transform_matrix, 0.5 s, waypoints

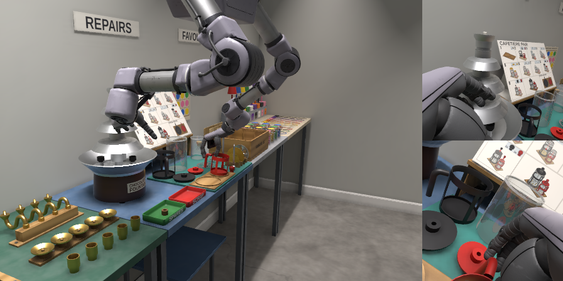R 203 -394 95, 10 13 -99, 99 7 11, 26, tips 16 23 124, 22 68 126, 5 61 125, -12 43 55, -28 40 51. L 200 82 302, -6 -73 -68, -92 31 -25, 96, tips 15 11 123, 26 -103 125, 5 -104 125, -16 -104 122, -40 -101 104. Base. Camera -452 936 513, 43 -88 -23, -90 -44 1
right matrix: -0.082 0.992 0.099 0.203 0.989 0.069 0.130 -0.394 0.122 0.109 -0.987 0.095; gripper: 0.026; thumb: 0.016 0.023 0.124; index: 0.022 0.068 0.126; middle: 0.005 0.061 0.125; ring: -0.012 0.043 0.055; little: -0.028 0.040 0.051
left matrix: -0.396 -0.916 -0.060 0.200 -0.607 0.311 -0.731 0.082 0.689 -0.253 -0.680 0.302; gripper: 0.096; thumb: 0.015 0.011 0.123; index: 0.026 -0.103 0.125; middle: 0.005 -0.104 0.125; ring: -0.016 -0.104 0.122; little: -0.040 -0.101 0.104
base: 0.000 0.000 0.000

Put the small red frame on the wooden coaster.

right matrix: -0.074 0.997 0.016 0.205 0.990 0.071 0.124 -0.394 0.123 0.025 -0.992 0.084; gripper: 0.011; thumb: 0.017 0.037 0.121; index: 0.021 0.055 0.122; ring: -0.012 0.042 0.056; little: -0.027 0.040 0.051
left matrix: -0.396 -0.916 -0.060 0.200 -0.607 0.311 -0.731 0.082 0.689 -0.253 -0.679 0.302; thumb: 0.015 0.011 0.124; index: 0.026 -0.104 0.125; little: -0.039 -0.102 0.104
